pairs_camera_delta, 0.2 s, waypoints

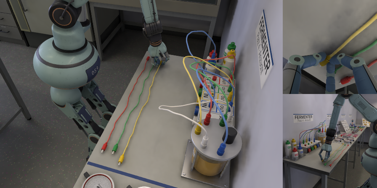R 101 -171 1243, 19 55 81, -97 -4 26, 6, tips 0 -17 144, 5 5 141, -6 6 142. Base. Camera 756, -1 -72 -69

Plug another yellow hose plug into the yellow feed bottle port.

position x=+0 y=-18 z=-17 rotation rx=-0.3 ry=+0.0 rz=-0.3 grip=-3 thumb thumb_x=+0 thumb_y=+18 thumb_z=-9 index index_x=-15 index_y=-11 index_z=-11 middle middle_x=+16 middle_y=-12 middle_z=-12 | base forward=+0 left=+0 turn_left=+0.0
